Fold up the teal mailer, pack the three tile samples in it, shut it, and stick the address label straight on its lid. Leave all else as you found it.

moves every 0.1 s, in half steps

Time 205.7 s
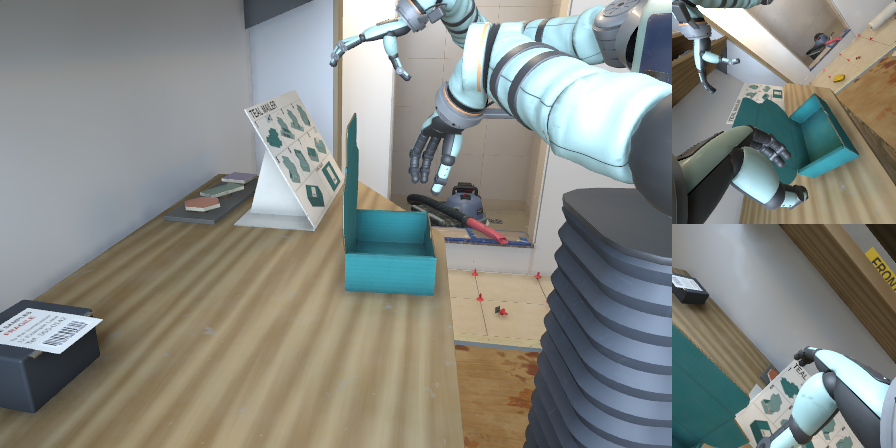C520 R514520494483599503403483514080t513469589i518610590m503610591e585507548 L532549420483599501527506404036t513485605i518436605m504436605e561518327

B484475530
B482472535
B480468540
B478464544
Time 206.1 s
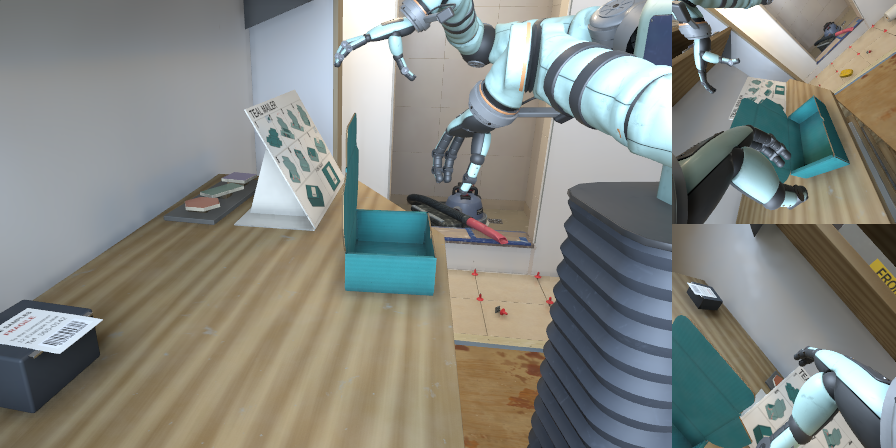C520 R516520492483599501402483504080t513469589i518610590m503610591e581507554 L542549421483599500537506407036t513485605i518436605m504436605e581518332

B476461547
B474458551
B472455556
B470452559
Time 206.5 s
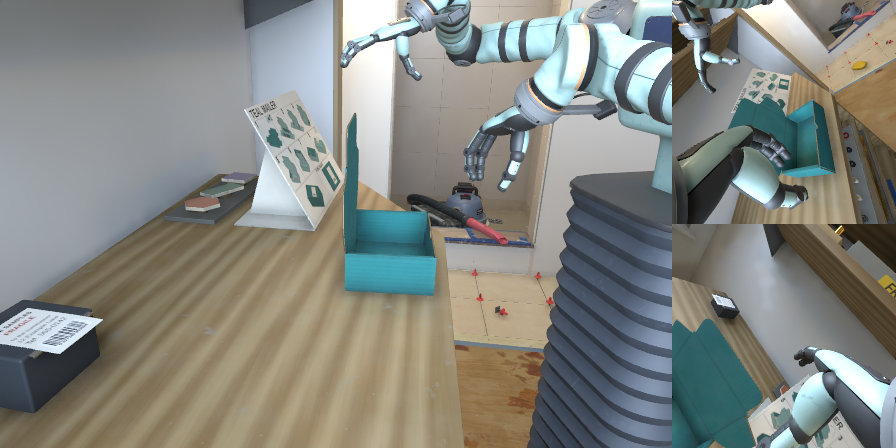C520 R520520491483599498402483488080t513469589i518610590m503610591e574507561 L556549425483598497551506414036t513485605i518436605m504436605e609518342

B469449562
B468447565
B467445567
B466442569
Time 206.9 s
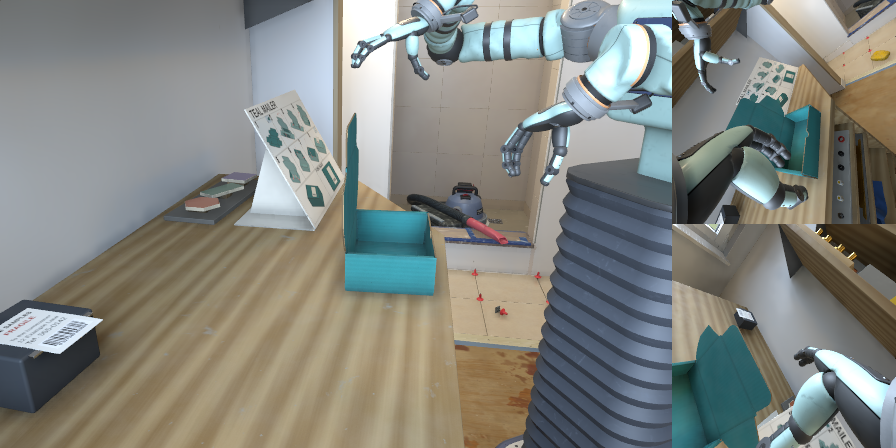C520 R524519490484598495407483469080t513469589i518610590m503610591e563507569 L573549432484598494567506426036t513485605i518436605m504436605e641518362

B465441572
B464440573
B463438575
B463437576
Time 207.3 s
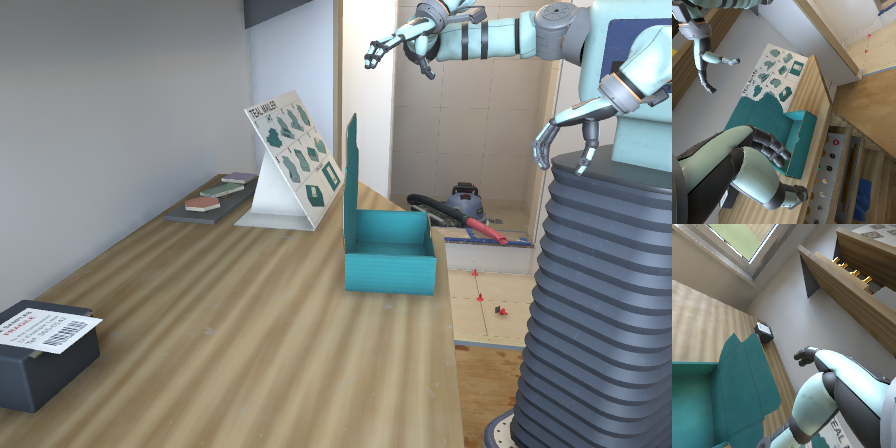C520 R530519490485598491416483449080t513469589i518610590m503610591e549507576 L590549445486598490582506443036t513485605i518436605m504436605e672518391

B463437576
B463437576
B463437576
B463436577
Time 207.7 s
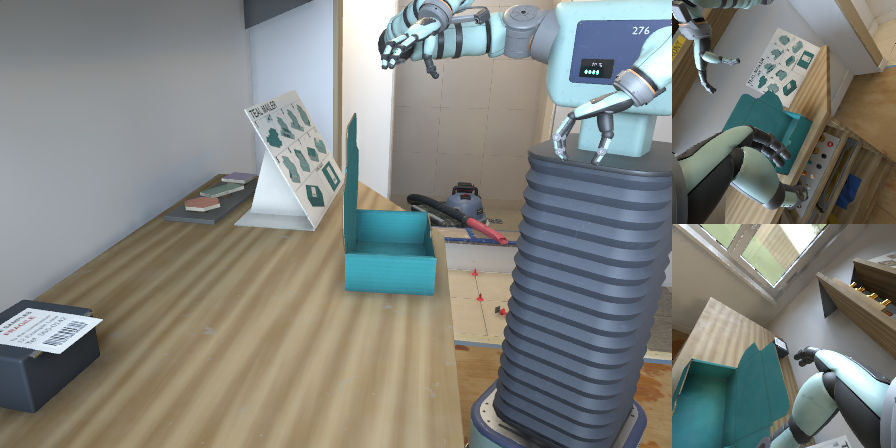C520 R534519491487598488428483433080t513469589i518610590m503610591e534507579 L603549459488598487592506461036t513485605i518436605m504436605e696518429

B463437576
B464439574
B464440573
B465441571
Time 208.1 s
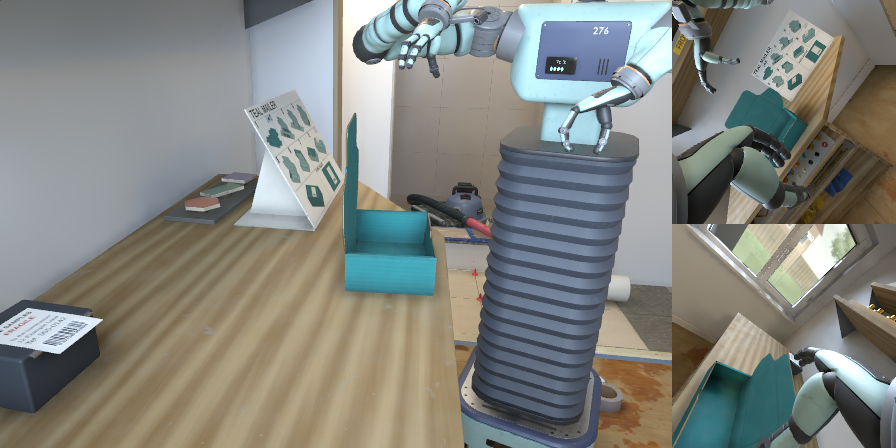C520 R539519494491598485448483416080t513469589i518610590m503610591e518507579 L614549481492598485599506486036t513485605i518436605m504436605e711518470

B466442569
B467445567
B468447565
B470450562
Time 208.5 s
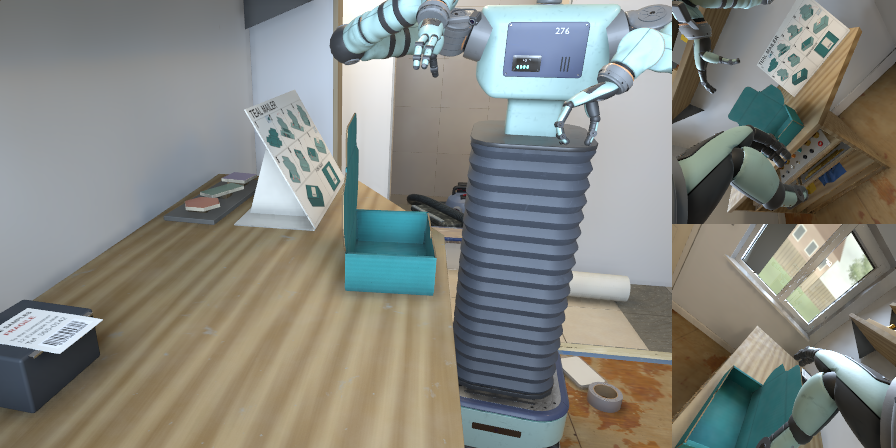C520 R543520497494598484467483407080t513469589i518610590m503610591e505507576 L618549500495598483600506507036t513485605i518436605m504436605e716518509

B471452559
B472455555
B474458551
B476461547
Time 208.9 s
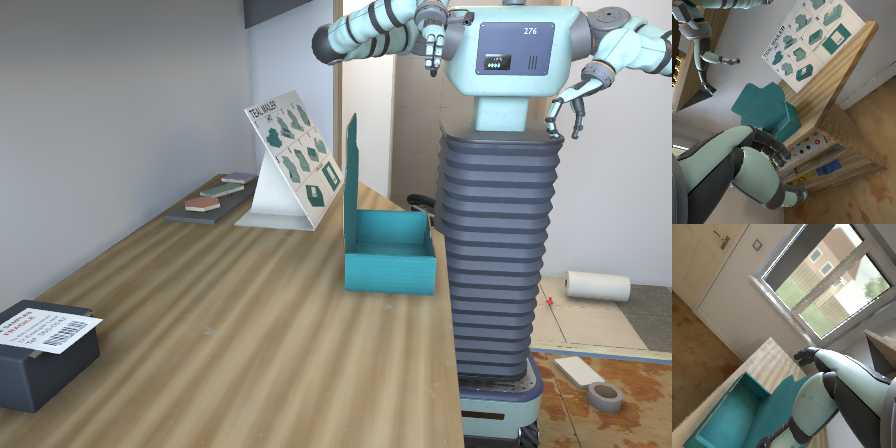C520 R545520499497598483483483403080t513469589i518610590m503610591e494507571 L619549515498598483597506524036t513485605i518436605m504436605e714518541

B478465543
B480469539
B482472534
B485476529
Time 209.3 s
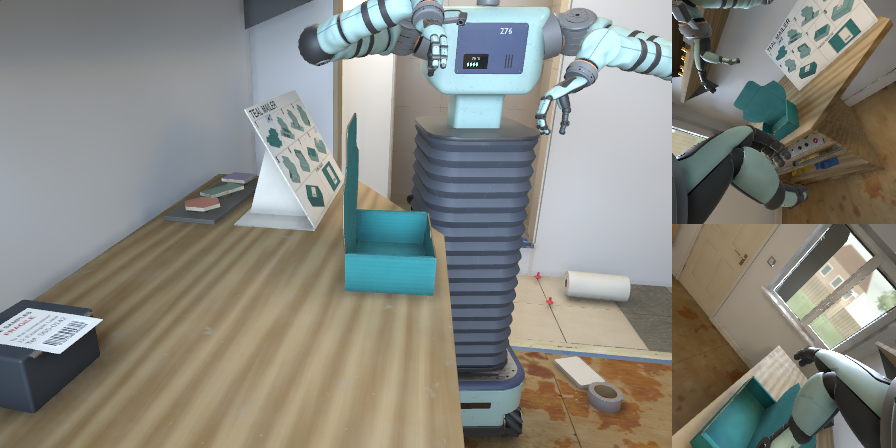C520 R547520502499598483495483402080t513469589i518610590m503610591e487507567 L618549527501598483593506536036t513485605i518436605m504436605e709518564

B487480525
B489484521
B492488515
B495492510
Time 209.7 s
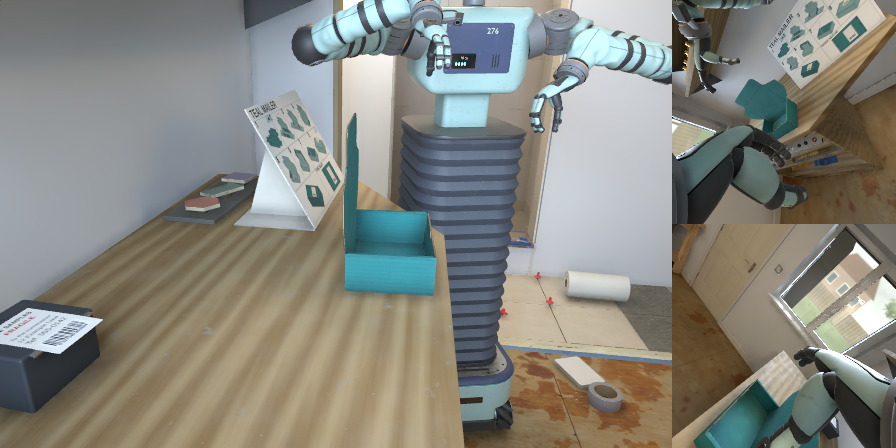C520 R547520503500598483501483402080t513469589i518610590m503610591e484507564 L617549532502598483591506542036t513485605i518436605m504436605e705518576

B498496505
hold
hold
hold
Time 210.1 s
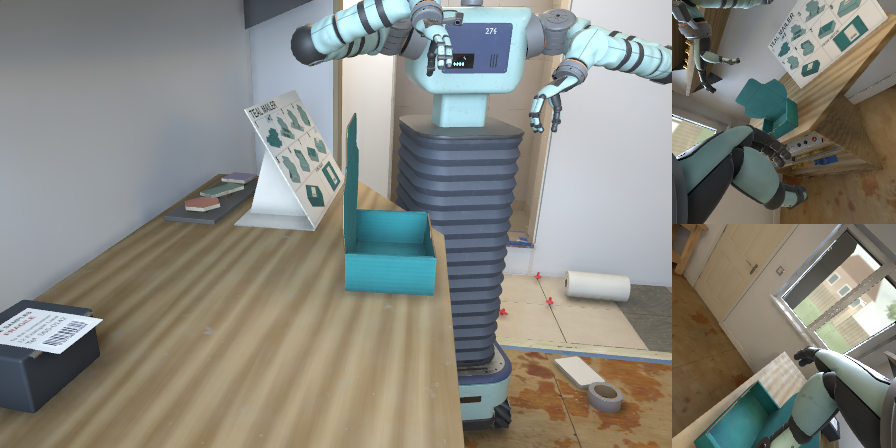C520 R548520503500599483502483402080t513469589i518610590m503610591e483507563 L617550533502599483590506543036t513485605i518436605m504436605e705518577

hold
hold
hold
hold
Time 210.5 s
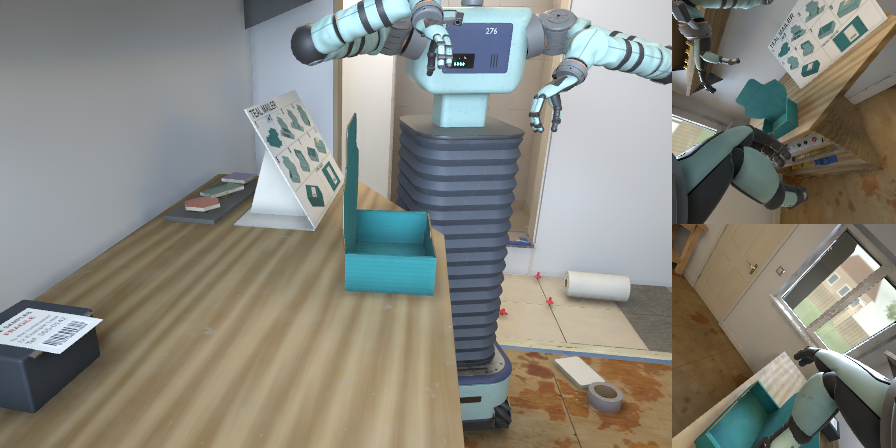C520 R548520503500598483502483402080t513469589i518610590m503610591e483507564 L617549533502598483590506543036t513485605i518436605m504436605e705518577

hold
hold
B499495500
B496485501
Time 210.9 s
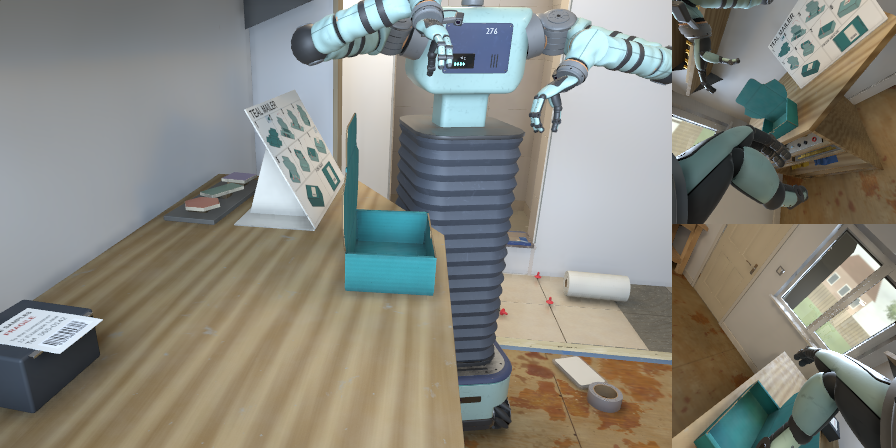C520 R548520503500599483502483402080t513469589i518610590m503610591e483507564 L617549533502599483590506543036t513485605i518436605m504436605e704518577

B493476502
B493478501
B497488500
hold
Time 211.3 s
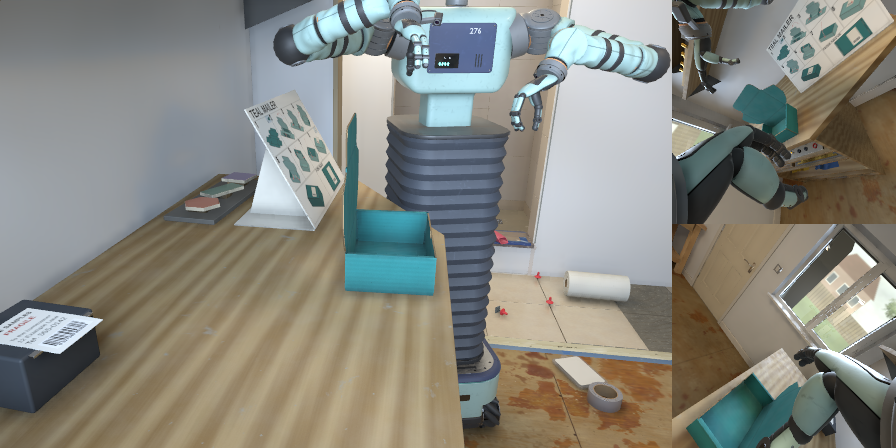C520 R536520505501598482502482402080t513469589i518610590m503610591e474507565 L606549535503598482590505543036t513485605i518436605m504436605e696518579

hold
hold
hold
hold
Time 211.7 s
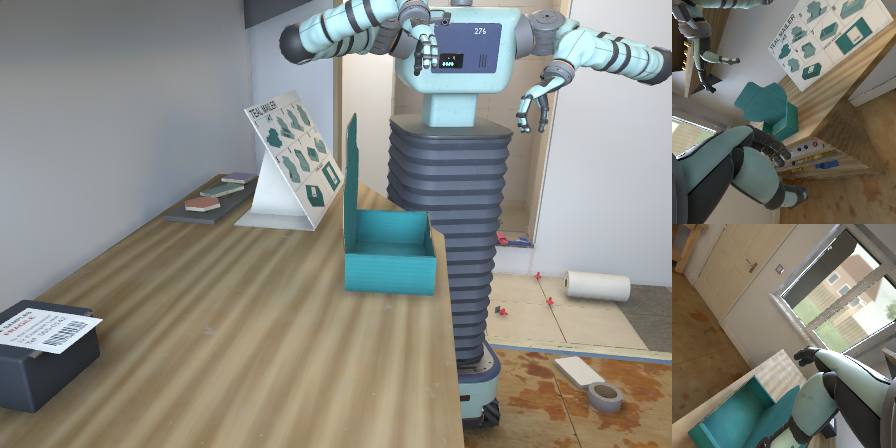C520 R541520504500599483503483402080t513469589i518610590m503610591e475507564 L610550534501599483590506543036t513485605i518436605m504436605e696518579

hold
hold
hold
hold
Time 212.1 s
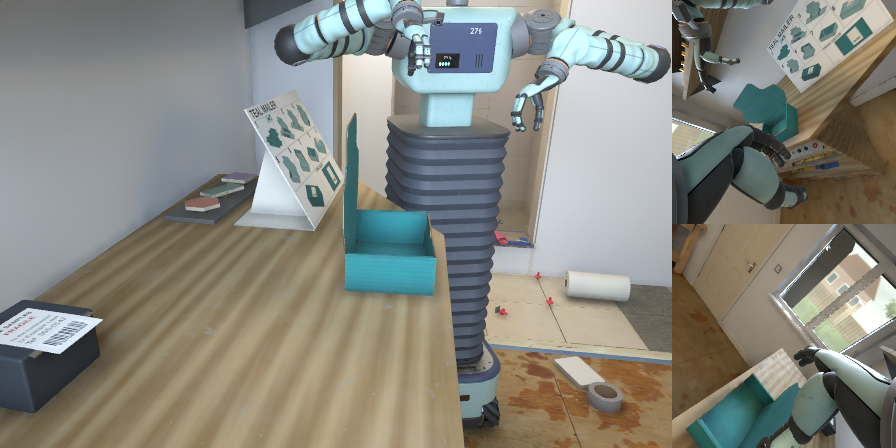C520 R538520505501598483503483402080t513469589i518610590m503610591e474507565 L608549535502598483590506543036t513485605i518436605m504436605e696518579

R477504500498500499500t500502503i500497502m500498502
R443514499496502499500t500508508i500492507m500492507
R419520501494504498500t500511509i500489509m500488509
R408520498494504498500t500510507i500489508m500488508
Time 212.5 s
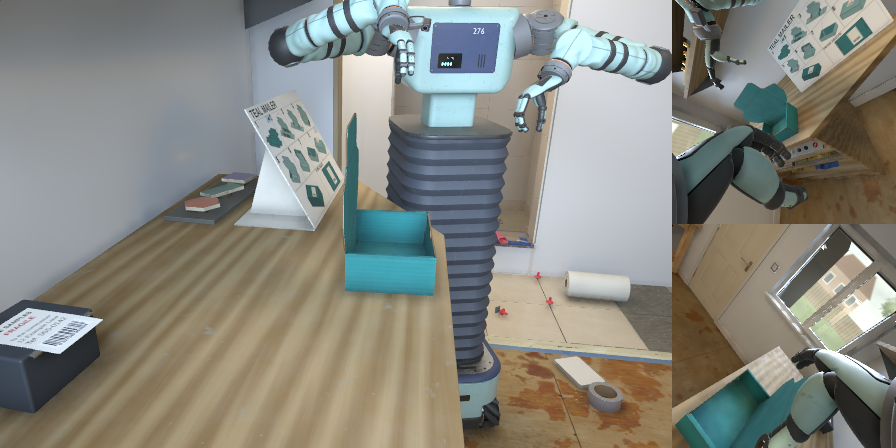C520 R529523503501598480501480402080t513475595i518603595m503603597e467508573 L609549534502599483590506543036t513485605i518436605m504436605e696518579

R405520495494504498500i500494504m500495504
R406518494494504498500t500504502i500494503m500495503
R408512492494506498500t500504502i500496502e468500561
R407508489496506499500t500501501m500498501e476502555
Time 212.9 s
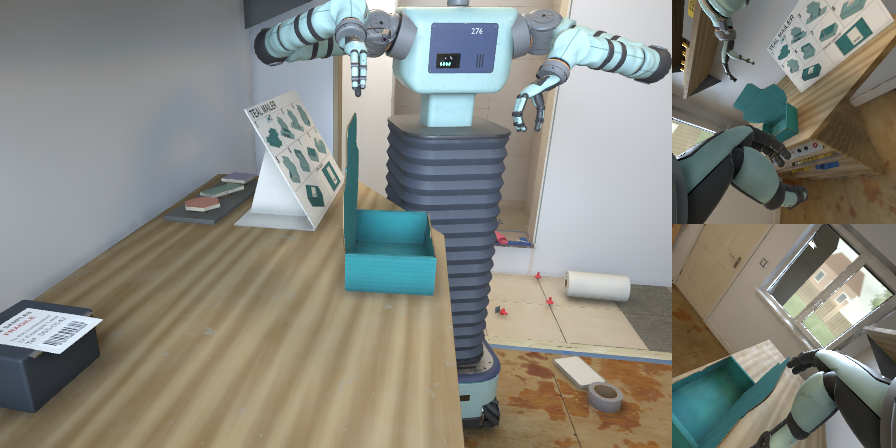C520 R510527502503597477498477403080t513482599i518596600m503596602e458508588 L608549535502598483590506543036t513485605i518436605m504436605e696518579

R406506488494508501500t500505502i500491504m500494502
R405500490493508502500t500497499i500500501m500499501
R405500490496508502500t500503500i500499500m500499500
R406494488496510502500t500499500i500503499m500502500
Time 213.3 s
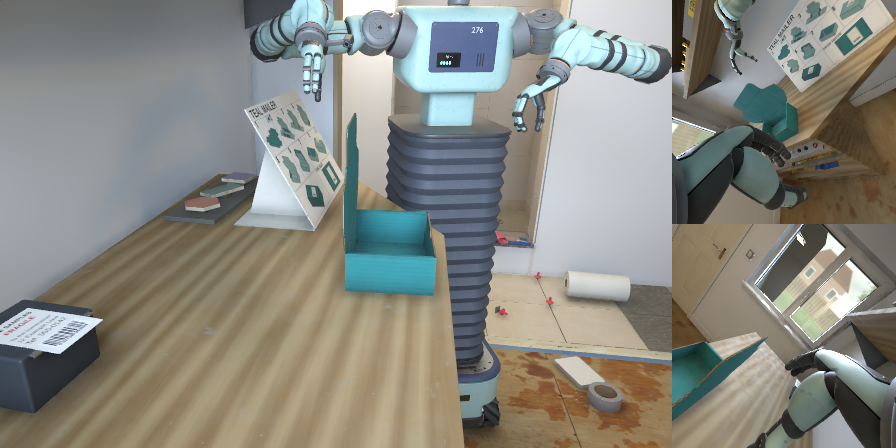C520 R486528498502596473493473404080t513484600i518592603m504593603e454506598 L608549535502599483590506543036t513485605i518436605m504436605e696518579

R407492489495512504500t500501500i500502499
R406492491496512505500m500501500
R406492494498510503500
R406492501499510504500
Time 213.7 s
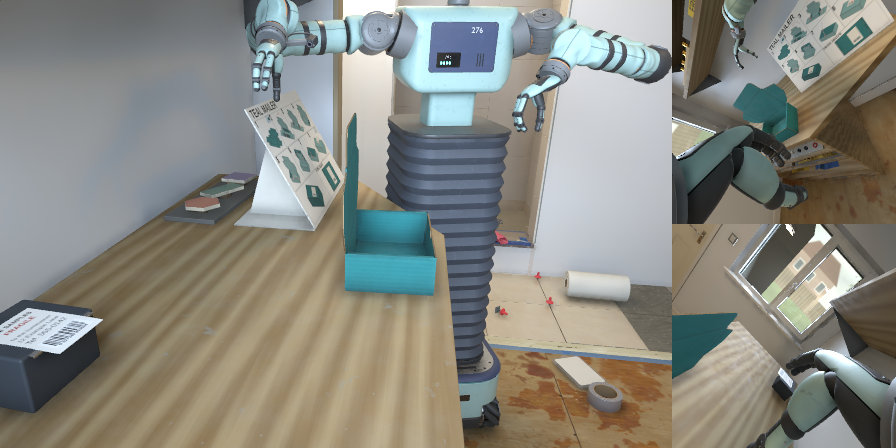C520 R464527495498595470486470406080t513485601i518594602m504594603e453505601 L608549534502599483590506543036t513485605i518436605m504436605e696518579

R407494509499510504500
R408500518500510503500e497504518
R411506530502510504500e495504519
R417512542503508502500e494500528
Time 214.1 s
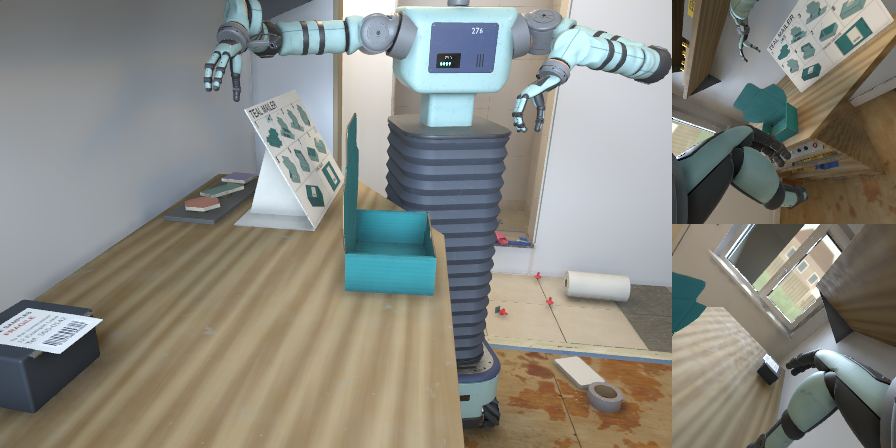C520 R446528497495595471480470407080t513485601i518594602m504594603e452504605 L608550535502599483590506543036t513485605i518436605m504436605e696518579

R425516555504506501500e494502538
R437522565507506500500e494510544
R448528574508504499500e495514549
R457536578508502499500
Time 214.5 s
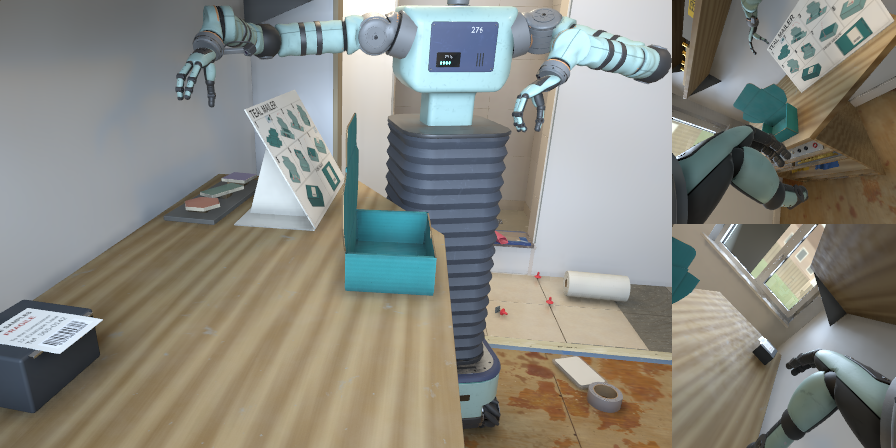C520 R428534511493597475476475406080t513485601i518594602m504594603e450506615 L608550535502599483590506543036t513485605i518436605m504436605e696518579

R465536582510502500500
R472536582511502499500
R480534578510502497500
R487534573508500499500
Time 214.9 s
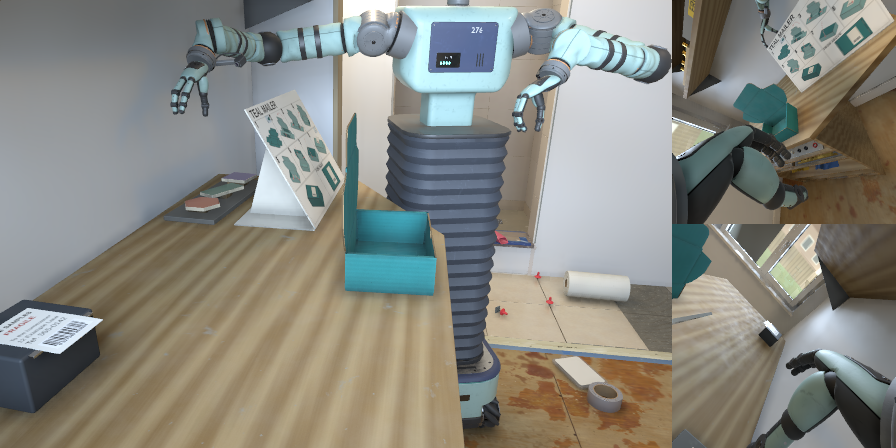C520 R420542529494598482475481405080t513485601i518594602m504594603e450511628 L608549534502599483590506543036t513485605i518436605m504436605e696518579

R494530564506500499500
R497526556506502499500
R500514533
R501502511
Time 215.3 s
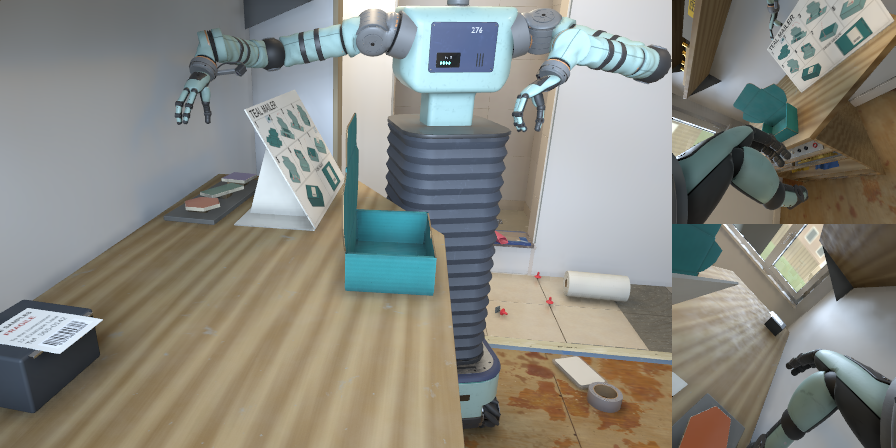C520 R419548540494599485474484405080t513485601i518594602m504594603e452515637 L608549535502598483590506543036t513485605i518436605m504436605e696518579

hold
hold
hold
hold
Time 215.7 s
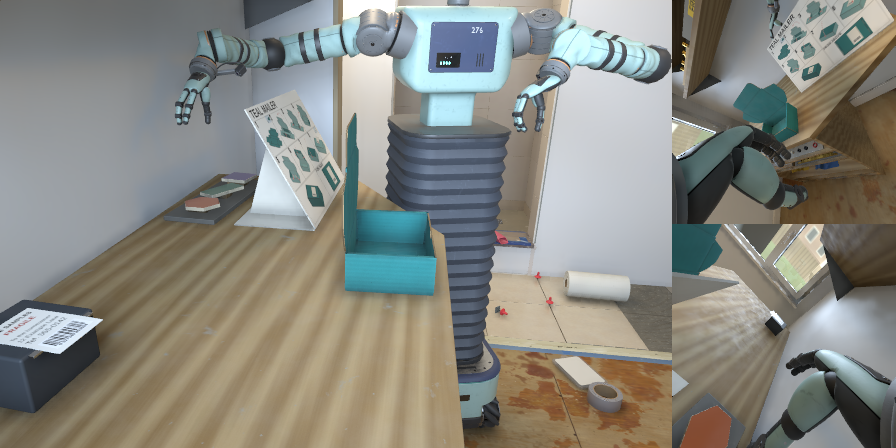C520 R419548540494599486474485405080t513485601i518594602m504594603e452515637 L608549534502599483590506543036t513485605i518436605m504436605e696518579

R505494504
R506492505
hold
hold
hold
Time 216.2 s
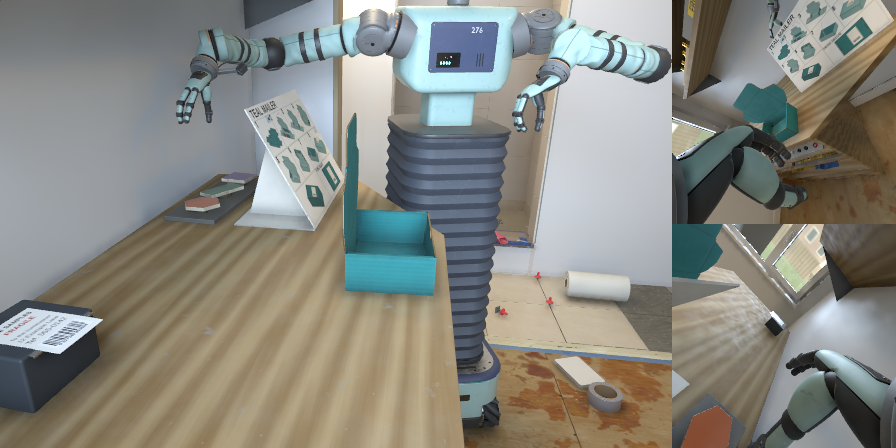C520 R419548540495599486474485405080t513485601i518594602m504594603e452515637 L608549535502598483590506543036t513485605i518436605m504436605e696518579

R500510526503500500500
R499522550506500499500
R501528564506500499500
R504534571506500499500
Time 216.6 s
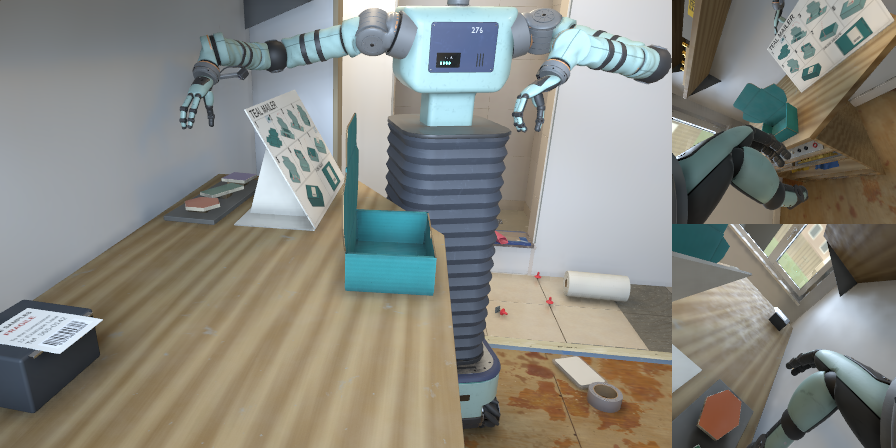C520 R419553549495599489474488404080t513485601i518594602m504594603e454517644 L608549534502599483590506543036t513485605i518436605m504436605e696518579

R507538576506502499500
R510540576506502499500
R513540575507502500500
R515542575508502499500
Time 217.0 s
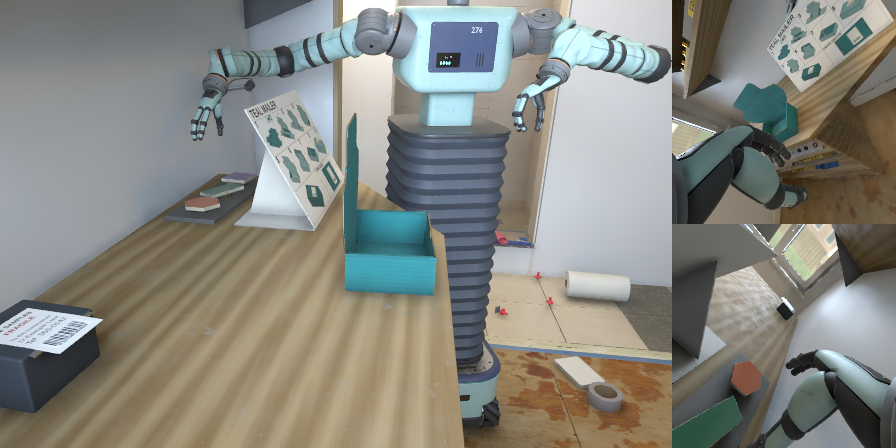C520 R420562565494600493473492404080t513485601i518594602m504594603e460521657 L608549535502599483590506543036t513485605i518436605m504436605e696518579

R518542575506504499500
R520542573506504499500
R522540567507502500500
R522540563507502500500e544534539
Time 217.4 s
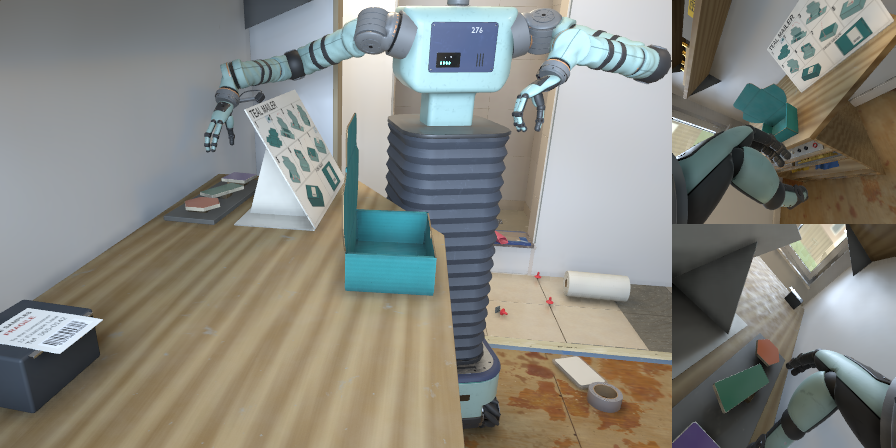C520 R424571580495600497471496405080t513485601i518594602m504594603e468524669 L608549535502598483590506543036t513485605i518436605m504436605e696518579

R522538557504502501500e550550531
R519536550504504501500e545538527
R517532543
R515528537503502500500
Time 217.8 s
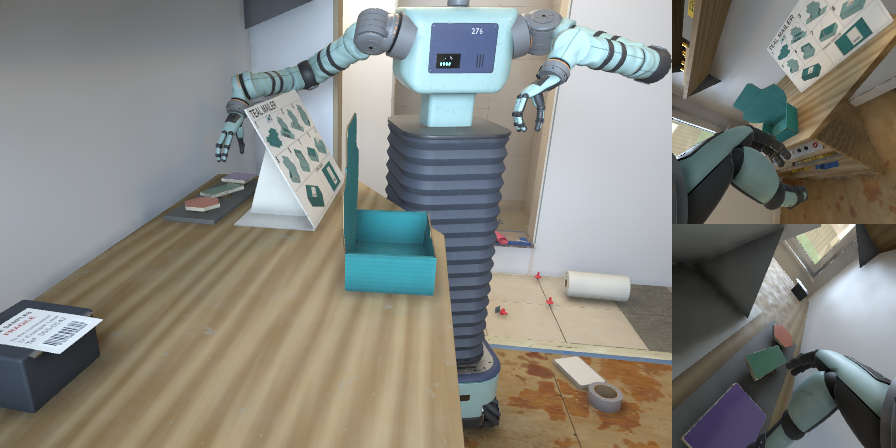C520 R428581593493600500468498405080t513485601i518594602m504594603e477533675 L608549535502598483590506543036t513485605i518436605m504436605e696518579

R512526530
R512522524503500500500
R507512513
hold
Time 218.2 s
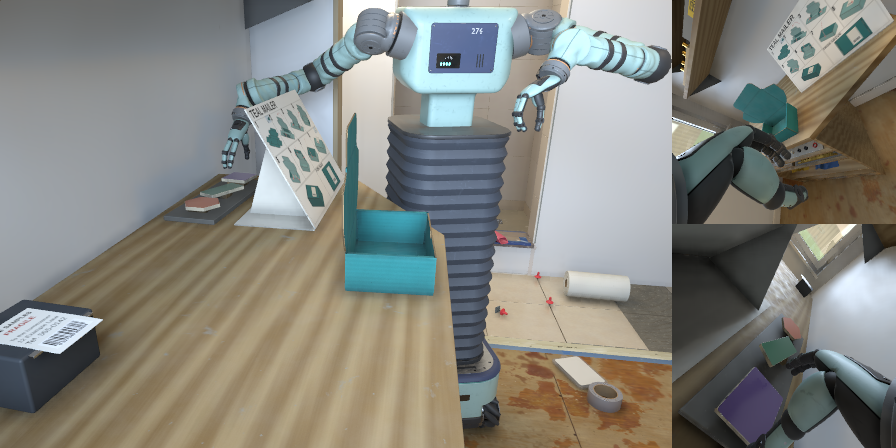C520 R430586598494600502468500405080t513485601i518594602m504594603e481534678 L608549535502598483590506543036t513485605i518436605m504436605e696518579

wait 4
R500496500
hold
hold
R503512502
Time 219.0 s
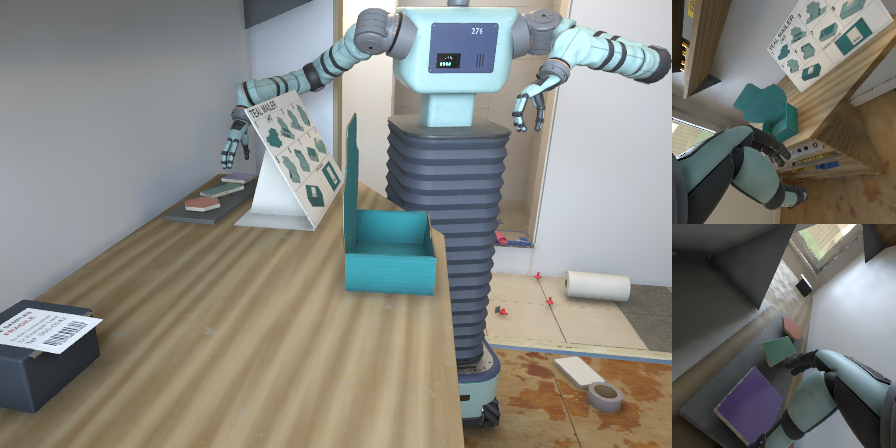C520 R430586598494600502468500405080t513485601i518594602m504594603e481534678 L608549535502598483590506543036t513485605i518436605m504436605e696518579

R504526505
R502528504
R500528503
R502526501
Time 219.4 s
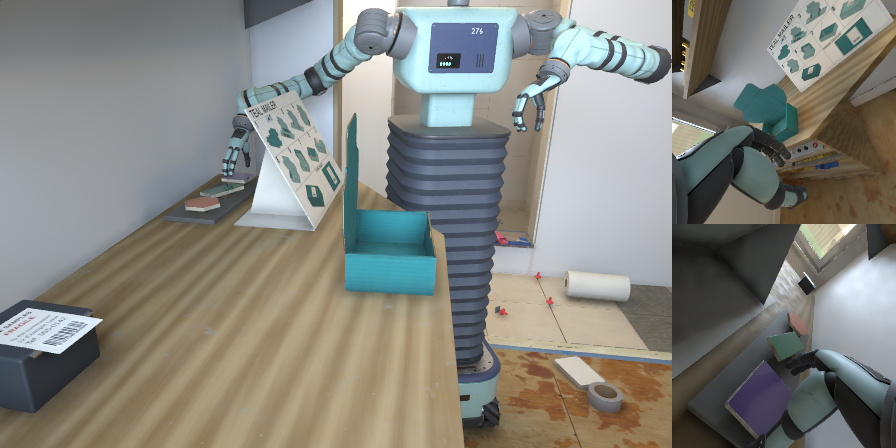C520 R430593598494600502468500405080t513485601i518594602m504594603e483538676 L608549535502598483590506543036t513485605i518436605m504436605e696518579

R502520501502500501500
R502510501
hold
hold
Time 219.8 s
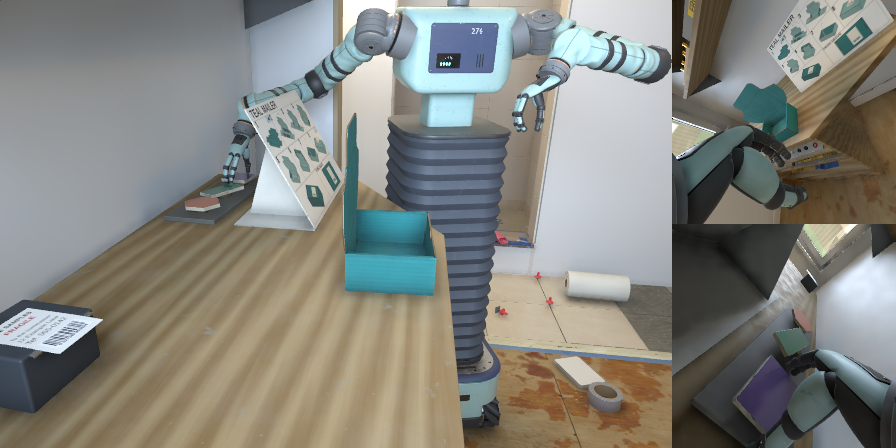C520 R430596598493600503468501405080t513485601i518594602m504594603e483539676 L608549535502598483590506543036t513485605i518436605m504436605e696518579

hold
R500498500499500502500t500504503i500494503m500494502
R497500500497498500500t500509504i500489504m500488502
Rt500511504i500488503m500488502
R500496500t500511502i500491501m500490501
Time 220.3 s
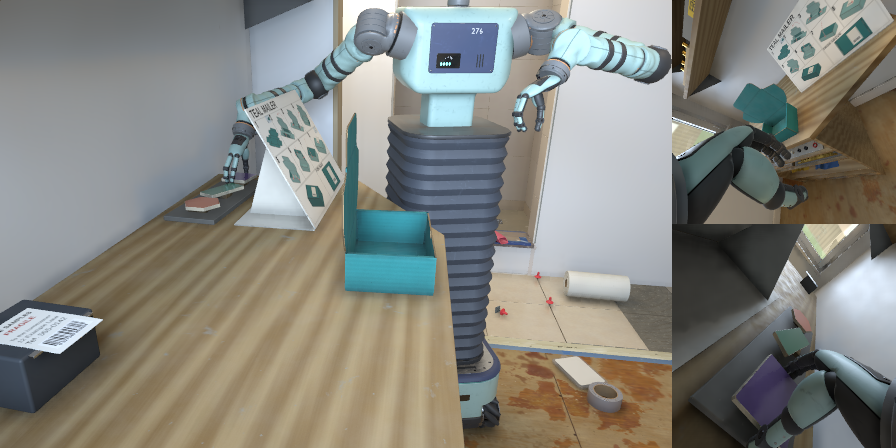C520 R430596598493600502469499405079t513492604i518584605m504584605e483540675 L608549535502598483590506543036t513485605i518436605m504436605e696518579

Ri500495500
Rt500497499i500502500m500499500
Rt500503501i500493501m500497500
R502494501t500517502i500484501m500493499
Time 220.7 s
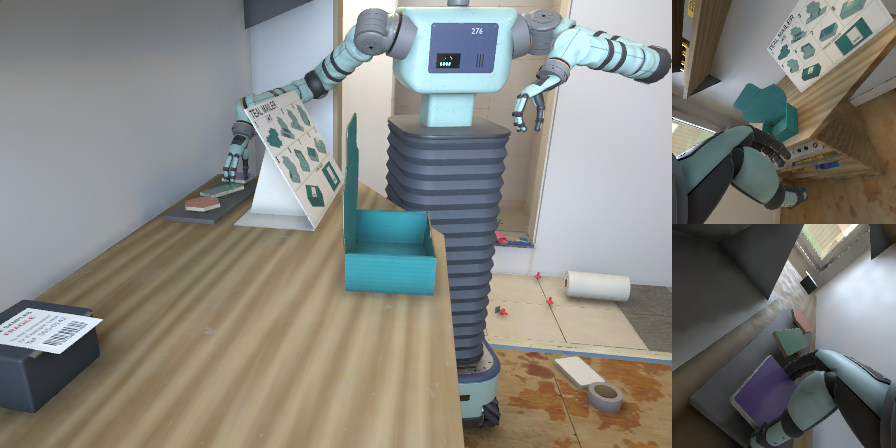C520 R429596598493600502469499405074t513494604i518581606m504581605e483540675 L608549535502598483590506543036t513485605i518436605m504436605e696518579

R502484501t501529501i500478500m500489499
R503474500
R503466500t501533501i499477498m500486499
R502464501i499476498
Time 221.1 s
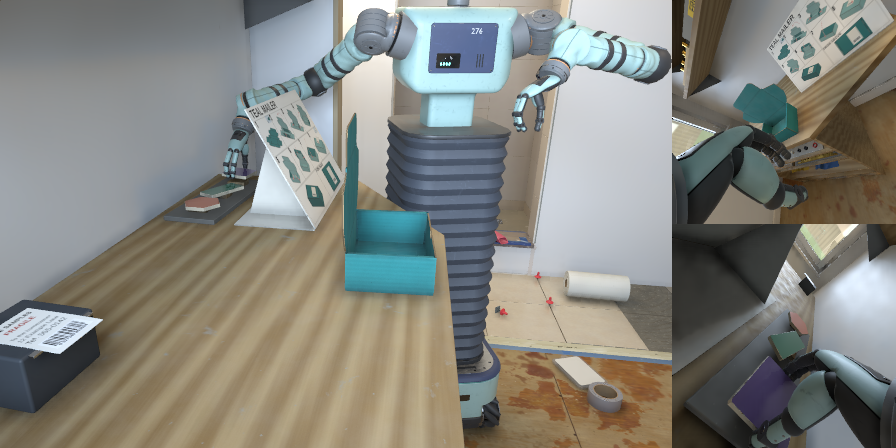C520 R430593598493600502469499405069t513496605i518578606m504579605e482537677 L608549535502598483590506543036t513485605i518436605m504436605e696518579

R502474501i499477498
Rt502535501m500488499
hold
hold
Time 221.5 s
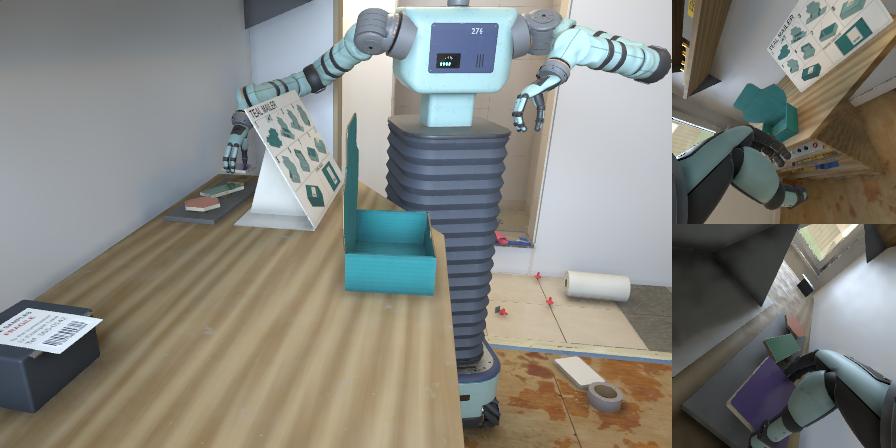C520 R430589598493600502469499405069t513495605i518576606m503577605e482535677 L608549535502598483590506543036t513485605i518436605m504436605e696518579

R495474486e489498491
R489452469
R483444449498498499500
R480442437498496496500
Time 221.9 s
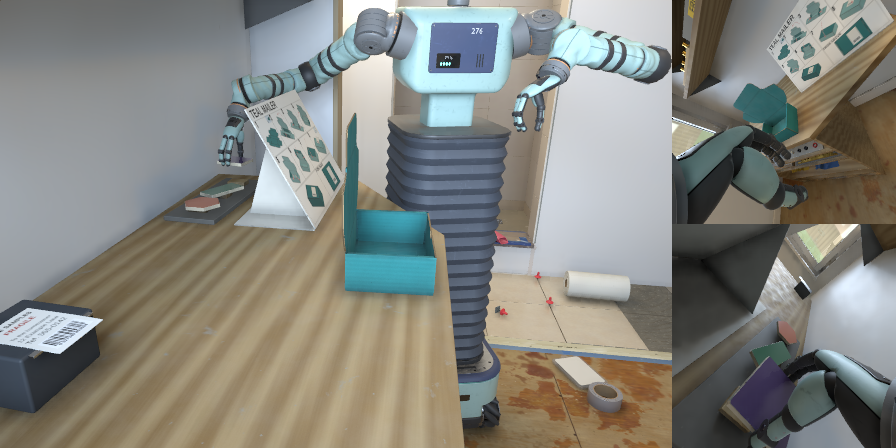C520 R428583593493600502469499405069t513495605i518576605m503577605e476533674 L608549535502598483590506543036t513485605i518436605m504436605e696518579

R478442427498496496500
R477440422497498498500
R479440419496498499500
R482442418496496499500
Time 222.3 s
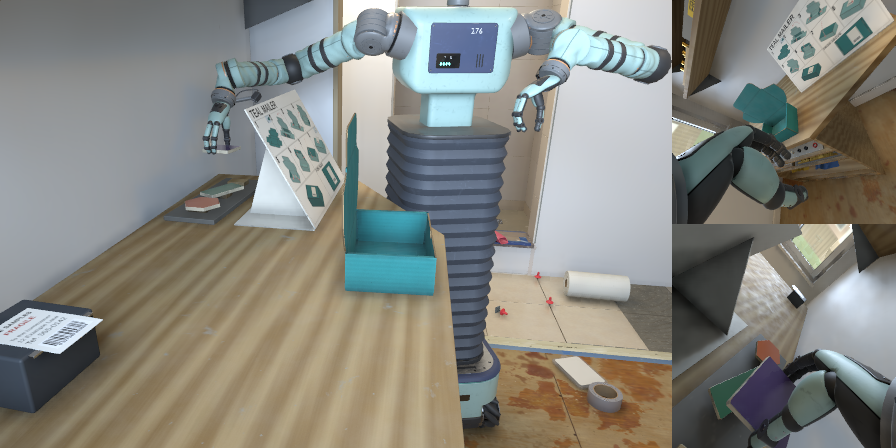C520 R423571576497600500472499404069t513495605i517576605m503577605e464526661 L608549535502598483590506543036t513485605i518436605m504436605e696518579

R483444417
R486446416498498499500
R489448416497498498500
R490448414496498499500
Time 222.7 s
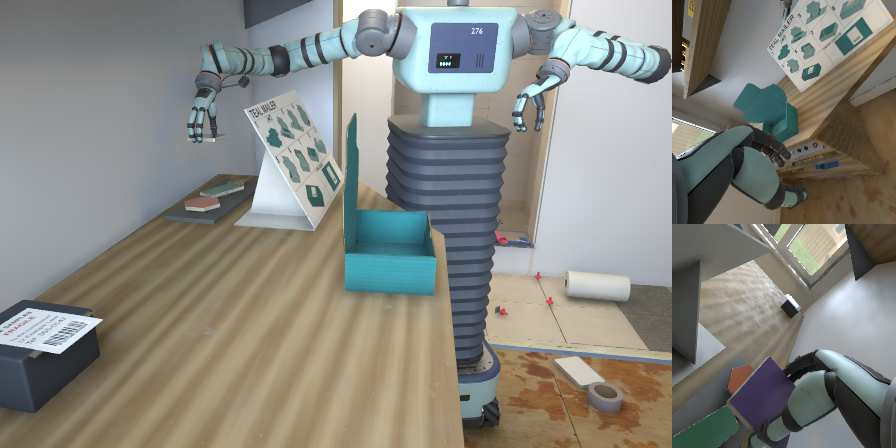C520 R419558555499600498474498403069t513495605i517576605m503577605e455519645 L608549535502598483590506543036t513485605i518436605m504436605e696518579

R494448412496498502500e478478420
R500450412496498502500
R507454412495500504500
R514458410495500504500
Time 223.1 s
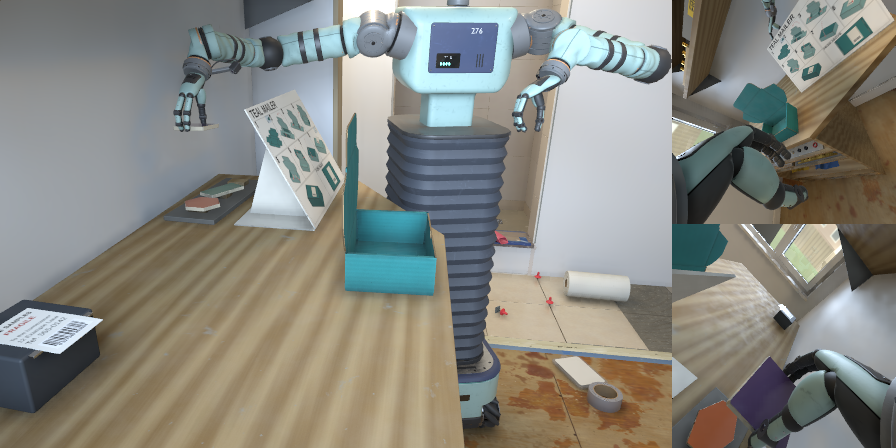C520 R418548535498600496475495403069t513495605i517576605m503577605e451513627 L608549534502598483590506543036t513485605i518436605m504436605e696518579

R524462410495500504500
R531464410495500506500
R541468413494502508500
R552472416494502508500
